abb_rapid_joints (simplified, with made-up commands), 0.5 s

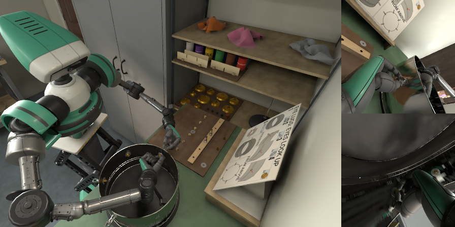R joints 76 51 -89 89 151 -66 144, 457 -43 118, 22 98 0, -77 17 -62, 2, tips 18 35 105, 19 58 109, 7 45 63, -10 42 56, -22 42 51. L joints 23 37 -35 101 110 -34 30, 469 0 117, -23 -97 -1, -96 22 19, 0, tips 15 -40 124, 18 -54 126, 7 -45 63, -10 -43 56, -22 -42 51. Torso joints 345. Base. Camera 652 -504 833, -22 70 -68, 95 30 0
T_ROB_R: MoveAbsJ [75.7,51.0,-89.3,89.4,150.8,-65.8,143.9], v10, fine, tool0;
T_ROB_R: g_MoveTo 1.7;
T_ROB_R: Set_thumb [18.1,35.0,105.0];
T_ROB_R: Set_index [19.1,58.3,108.6];
T_ROB_R: Set_middle [6.8,45.0,62.8];
T_ROB_R: Set_ring [-10.0,42.5,56.0];
T_ROB_R: Set_little [-21.9,41.8,50.7];
T_ROB_L: MoveAbsJ [22.9,37.4,-35.2,101.4,110.1,-34.3,30.4], v10, fine, tool0;
T_ROB_L: g_MoveTo 0.0;
T_ROB_L: Set_thumb [14.8,-40.2,124.5];
T_ROB_L: Set_index [18.3,-54.1,125.5];
T_ROB_L: Set_middle [6.8,-45.5,63.1];
T_ROB_L: Set_ring [-9.8,-43.4,55.9];
T_ROB_L: Set_little [-22.0,-42.0,51.1];
Set_torso [345.2];
Set_base [0.0,0.0,0.0];

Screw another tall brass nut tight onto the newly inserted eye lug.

T_ROB_R: MoveAbsJ [75.0,49.5,-89.0,86.7,153.7,-68.8,146.6], v30, fine, tool0;
T_ROB_R: g_MoveTo 0.2;
T_ROB_R: Set_thumb [18.3,40.6,102.6];
T_ROB_R: Set_index [20.3,49.9,104.0];
T_ROB_R: Set_middle [6.8,45.1,62.7];
T_ROB_R: Set_ring [-10.0,43.5,56.0];
T_ROB_R: Set_little [-21.6,41.9,50.5];
T_ROB_L: MoveAbsJ [17.8,30.5,-28.5,98.2,115.6,-37.5,11.2], v60, fine, tool0;
T_ROB_L: g_MoveTo 0.4;
T_ROB_L: Set_thumb [17.5,-54.2,119.5];
T_ROB_L: Set_index [19.3,-39.3,119.3];
T_ROB_L: Set_middle [6.8,-45.5,63.0];
T_ROB_L: Set_ring [-9.8,-43.5,55.6];
T_ROB_L: Set_little [-21.6,-42.0,51.1];
